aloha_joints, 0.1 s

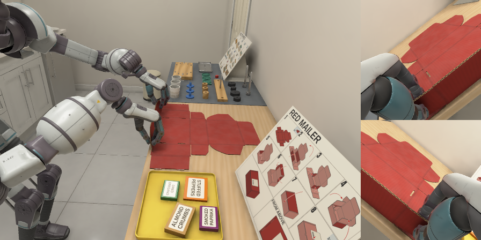R joints 67 44 -45 121 30 -80 44, 711 -153 911, 13 -1 -99, 98 16 12, 0, tips 21 49 153, 29 67 154, 6 66 154. L joints 69 49 -49 122 31 -77 49, 705 169 911, 13 0 -99, -98 13 -13, 0, tips 22 -50 153, 30 -67 154, 6 -67 154. Torso joints 440. Base. Camera 848 -1011 1460, -3 88 -47, 100 4 3
[1.209, 0.853, -0.855, 2.127, 0.543, -1.350, 0.861, 0.00, 0.022, -0.050, 0.153, 0.030, -0.067, 0.154, 0.006, -0.067, 0.154, 1.161, 0.769, -0.778, 2.107, 0.516, -1.402, 0.770, 0.00, 0.021, 0.049, 0.153, 0.029, 0.067, 0.154, 0.006, 0.066, 0.154, 0.440, 0.000, 0.000, 0.000]

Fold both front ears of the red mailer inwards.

[1.263, 0.874, -0.869, 2.046, 0.758, -1.214, 0.583, 0.00, 0.025, -0.074, 0.144, 0.029, -0.053, 0.149, 0.006, -0.059, 0.151, 1.218, 0.789, -0.791, 2.019, 0.735, -1.282, 0.501, 0.00, 0.024, 0.072, 0.144, 0.029, 0.053, 0.148, 0.007, 0.058, 0.151, 0.440, 0.000, 0.000, 0.000]
